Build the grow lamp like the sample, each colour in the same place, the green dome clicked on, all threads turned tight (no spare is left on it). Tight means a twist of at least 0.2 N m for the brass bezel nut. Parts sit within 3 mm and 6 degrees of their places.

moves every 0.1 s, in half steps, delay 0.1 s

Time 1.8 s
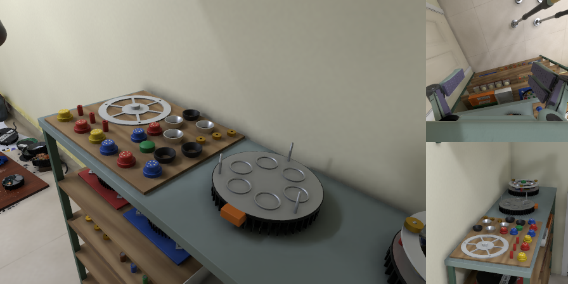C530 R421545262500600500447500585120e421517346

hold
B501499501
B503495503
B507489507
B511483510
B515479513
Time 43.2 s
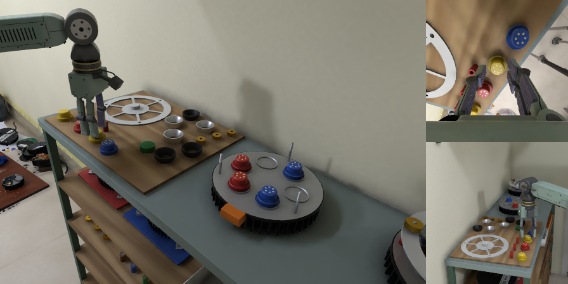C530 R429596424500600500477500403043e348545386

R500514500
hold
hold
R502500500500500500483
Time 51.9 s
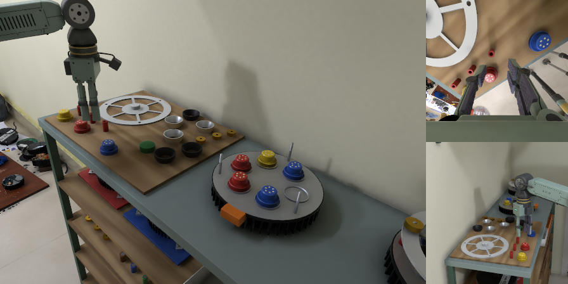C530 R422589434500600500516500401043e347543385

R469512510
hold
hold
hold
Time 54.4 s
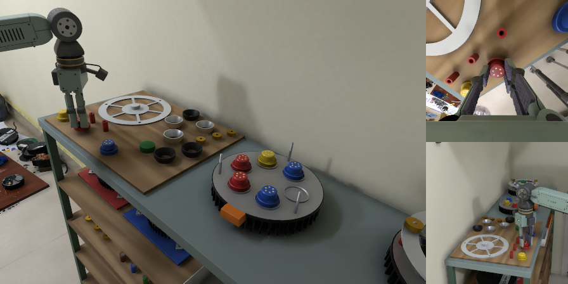C530 R414595436500600500517500401029e343548381

R540440480e521434503
R566452467e532436513
R586462458e539452525
R596472453e547472538
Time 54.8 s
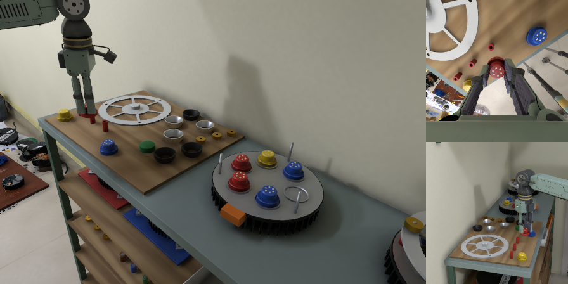C530 R424583431499600500517500401029e348536382

R595478452e548488544
R597482451
R596484453
R601486450
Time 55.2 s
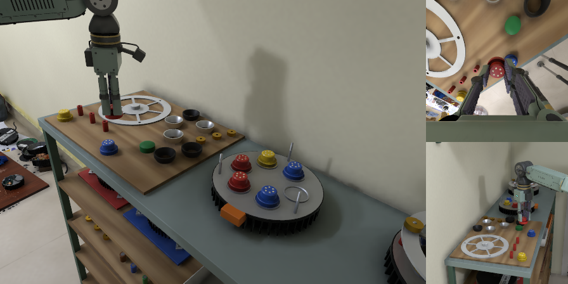C530 R445578421499600500517500401029e358531391

R599488451
R599490451500502498500e578486540
R597490451e582492539
R599490451e591504543
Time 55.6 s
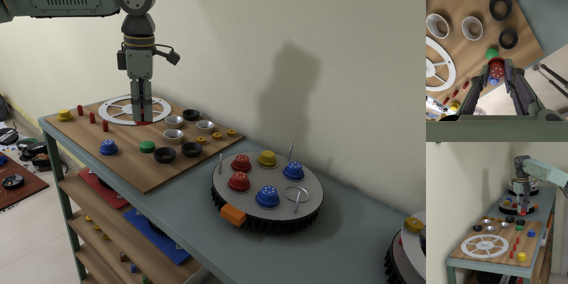C530 R465576411499600500516500401029e374525400

R601492450e599512543
R599494451e600504531
R599494451
R599494451e605500515
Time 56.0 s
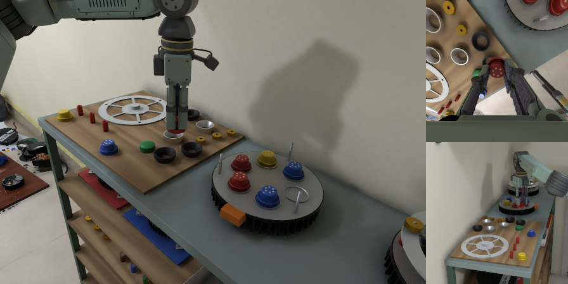C530 R487574400499600500516500401029e395526408

R599494451e609516516
R599498451e609510506
R597498451
R597498451
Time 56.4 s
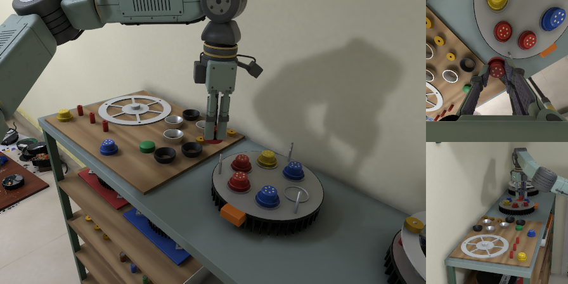C530 R510573388499600500516500401029e424526409

R599498451
R598500453
R599500452
R599502451
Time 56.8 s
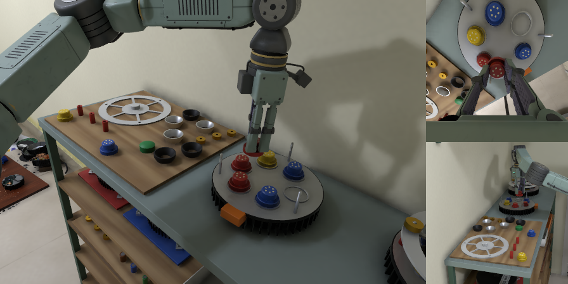C530 R532573378499600500516500401029e446525403

R596506453
R579510462501502498500
R557512473
R530508486
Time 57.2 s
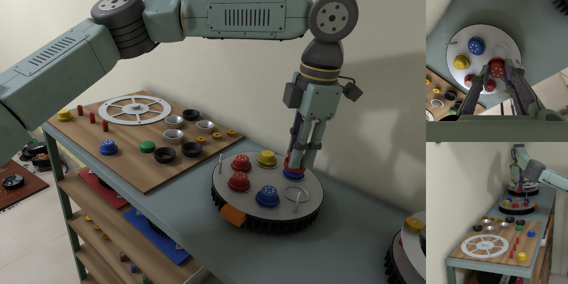C530 R547575370499600500515500401029e460526396

hold
R500500502
hold
R500502500
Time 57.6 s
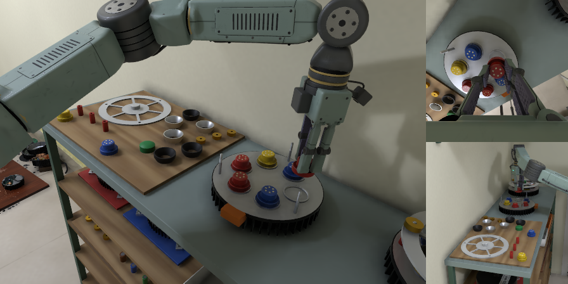C530 R550575369500600500515500401029e464527394

R498518500
R497536503
R499550502
R498554500498500500500
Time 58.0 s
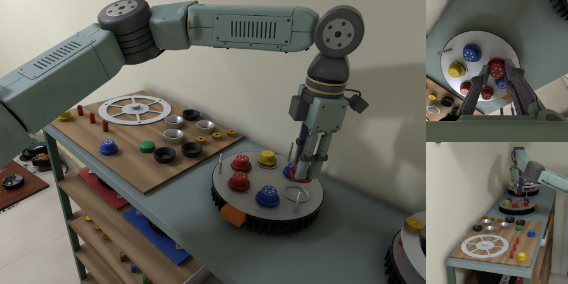C530 R549580369500600501515501401029e463529395

R498544500
R498532500
R500520500
R500512500
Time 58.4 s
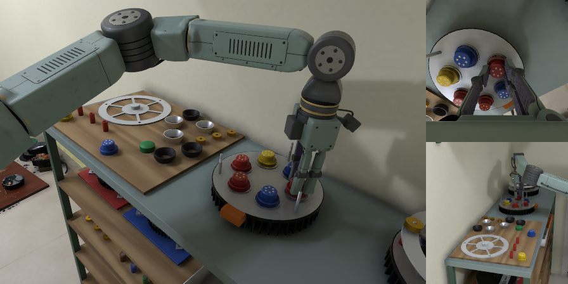C530 R549589369500600500515500401029e463533397

hold
R500502500
hold
hold
R500500500500500500511
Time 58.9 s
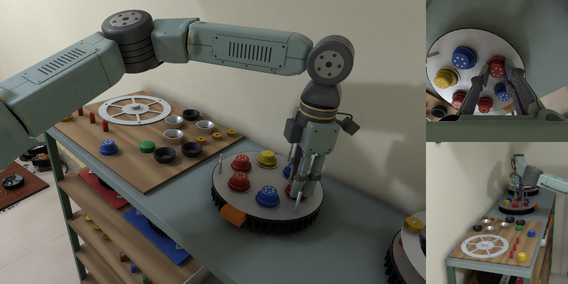C530 R549590369500600500515500401029e463534397

hold
hold
hold
hold
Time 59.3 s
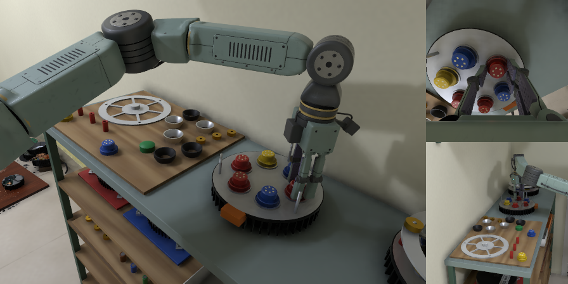C530 R549590369500600500515500401040e463534397

hold
R498478500500500500485
R491456504
R467448518
R441456535
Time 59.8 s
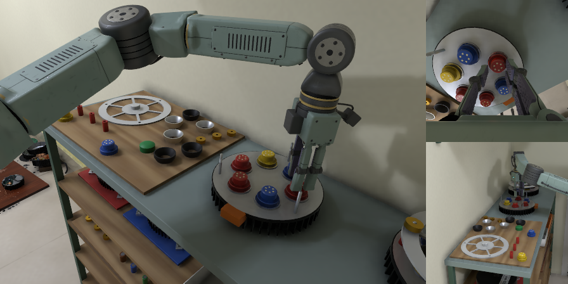C530 R548584370500600500515500401031e463532397

R421470548
R414482550
R408488554
R406492554
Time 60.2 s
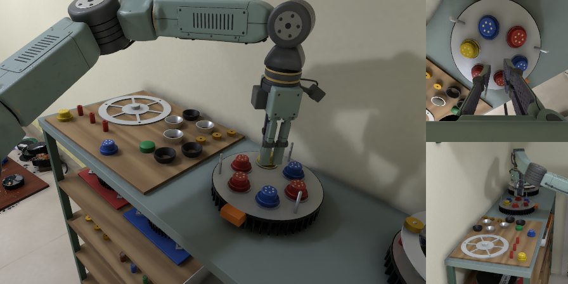C530 R531579380501600500515500401025e447527404

R408496554
R406500554
R406502554e403512518
R406502554e404516514
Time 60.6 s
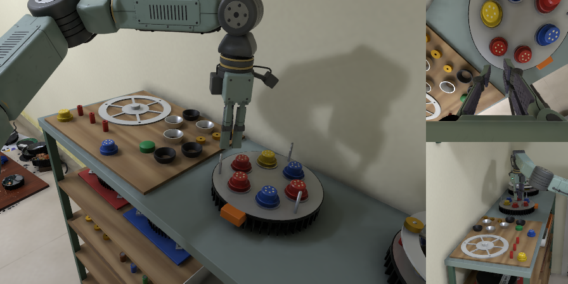C530 R509578392501600500515500401025e420528410

R408504554
R408504554
R408506554
R406506554
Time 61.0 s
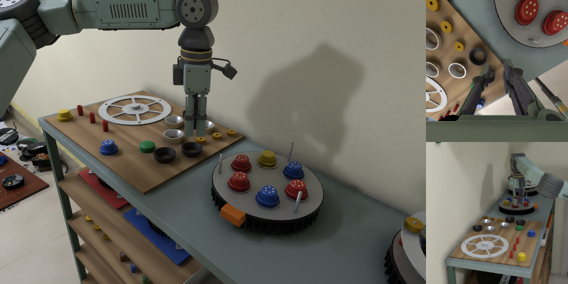C530 R489579404501600500515500401025e400531411

R408508554
R408510554
R408510554
R408512554
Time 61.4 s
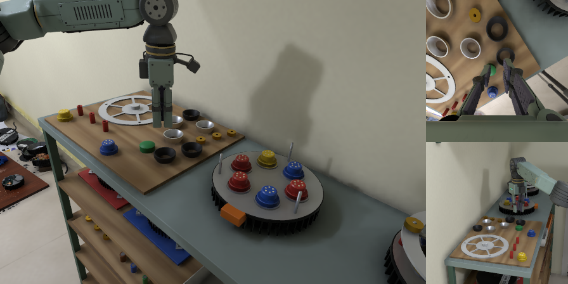C530 R469581415501600500515500401025e381536407

R408514554
R408514554e427508463
R410516553e431492455
R410518551
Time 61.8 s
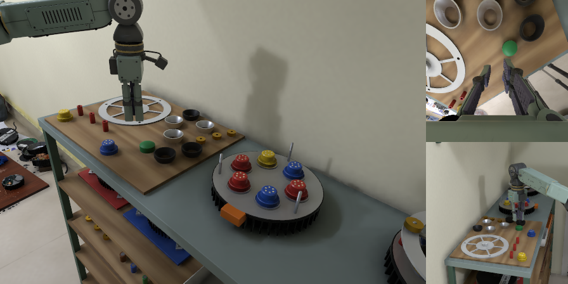C530 R452583425501600499515499401025e369539402

R410522551
R414526550
R434528539
R453530526
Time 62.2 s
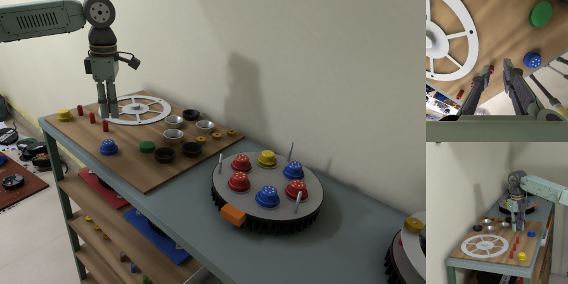C530 R434588435501600499515499401025e357541394

R479520514
hold
R500500500
hold
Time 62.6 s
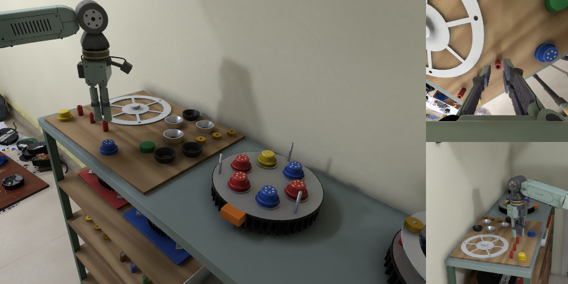C530 R430591438500600500515500401025e353544391

R500502500
R501518498
R501532498
R500534498
R500526498
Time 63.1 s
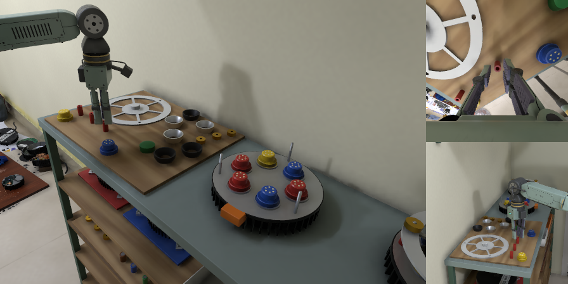C530 R430595438500600500515500401025e353546392

hold
R500504500
hold
R500500500500500500485
hold
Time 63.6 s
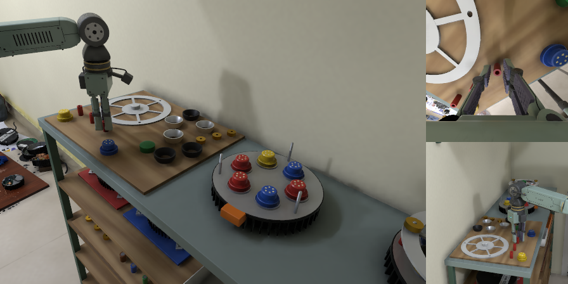C530 R430599437500600500515500401025e353548391

hold
hold
hold
R500500500500500500496
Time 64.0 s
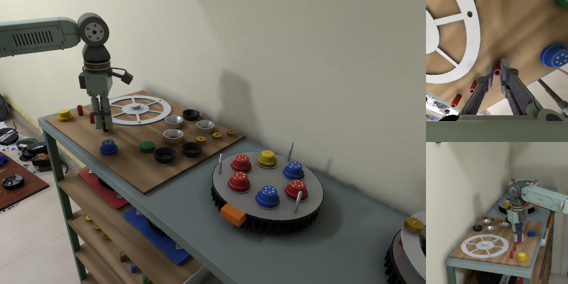C530 R430598437500600500515500401013e353548391

hold
hold
R502472500
R509444494
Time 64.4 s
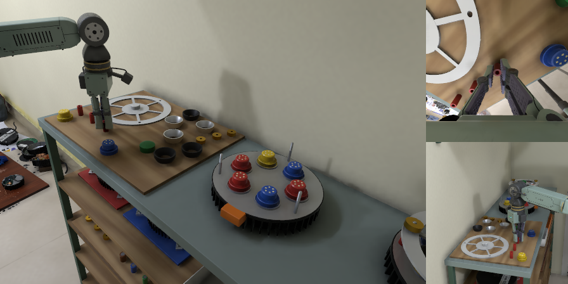C530 R430598437500600500515500401012e353547391

R532426478
R556430461
R574442451
R581454443
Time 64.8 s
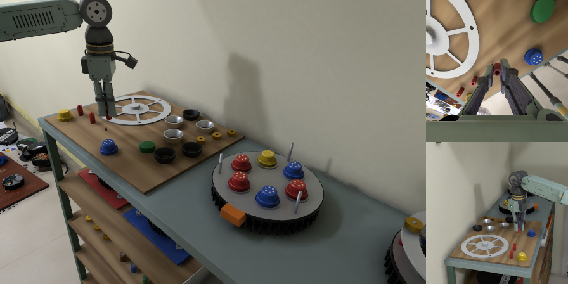C530 R436585433500600500515500401012e356540393

R584464440
R590470438
R590478438
R590480438
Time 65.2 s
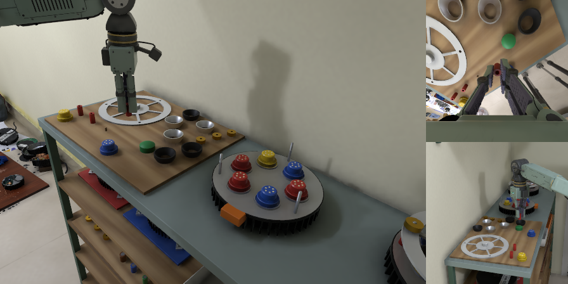C530 R454577421500600500515500401012e368532399

R590484438
R588488439
R590490438
R590490438e590502529
